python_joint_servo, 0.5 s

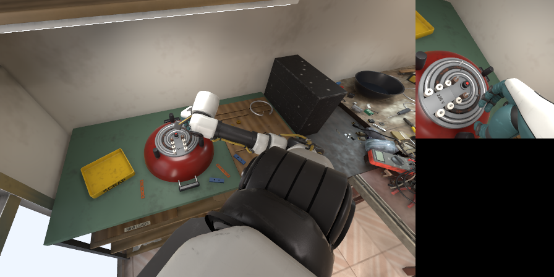R joints -10 51 124 25 -76 35, 399 -406 186, -4 -10 -99, 98 -18 -2, 24, tips 15 27 124, 23 67 125, 6 66 126, -10 40 66, -21 39 60. Torso joints 455. Base. Head -51 51. Camera 38 -65 732, 40 -49 -78, -78 -63 0
arm.servo_j([-0.176, 0.883, 2.169, 0.439, -1.333, 0.613])
arm.gripper.move(0.024)
arm.move_thumb(0.015, 0.027, 0.124)
arm.move_index(0.023, 0.067, 0.125)
arm.move_middle(0.006, 0.066, 0.126)
arm.move_ring(-0.010, 0.040, 0.066)
arm.move_little(-0.021, 0.039, 0.060)
torso.move(0.455)
base.move(0.000, 0.000, 0.000)
head.move(-0.890, 0.888)

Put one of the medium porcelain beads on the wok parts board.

arm.servo_j([-0.222, 1.056, 2.147, 0.759, -1.061, 0.326])
arm.move_middle(0.006, 0.065, 0.125)
arm.move_ring(-0.010, 0.040, 0.065)
arm.move_little(-0.021, 0.039, 0.059)
